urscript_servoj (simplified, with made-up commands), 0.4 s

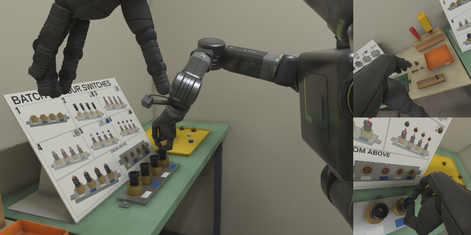R joints 112 25 -109 111 72 -100 135, 479 -128 59, 0 0 -100, 63 -78 0, 5, tips 18 32 107, 19 60 108, 6 45 62, -10 43 56, -22 42 51. L joints 108 71 -56 107 85 -102 33, 439 370 311, 0 0 -100, -100 0 0, 96, tips 15 12 123, 21 -106 124, 4 -106 125, -13 -107 122, -28 -104 102. Torso joints 214. Base. Camera 325 672 343, 13 -97 -22, -99 -13 -2
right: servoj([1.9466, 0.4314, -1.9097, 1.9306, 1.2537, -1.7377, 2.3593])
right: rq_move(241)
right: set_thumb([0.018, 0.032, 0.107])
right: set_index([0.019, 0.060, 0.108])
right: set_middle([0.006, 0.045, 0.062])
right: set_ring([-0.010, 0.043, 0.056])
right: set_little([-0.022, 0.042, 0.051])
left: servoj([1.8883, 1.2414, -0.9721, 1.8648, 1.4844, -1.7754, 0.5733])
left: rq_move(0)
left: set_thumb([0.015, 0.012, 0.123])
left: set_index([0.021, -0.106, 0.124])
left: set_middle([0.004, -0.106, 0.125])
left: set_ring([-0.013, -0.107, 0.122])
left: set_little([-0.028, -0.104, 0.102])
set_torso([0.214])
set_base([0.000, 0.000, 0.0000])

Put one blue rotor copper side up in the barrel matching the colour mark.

right: rq_move(233)
right: set_thumb([0.018, 0.030, 0.107])
right: set_index([0.018, 0.061, 0.108])
right: set_middle([0.006, 0.045, 0.063])
set_base([0.000, 0.000, 0.0005])
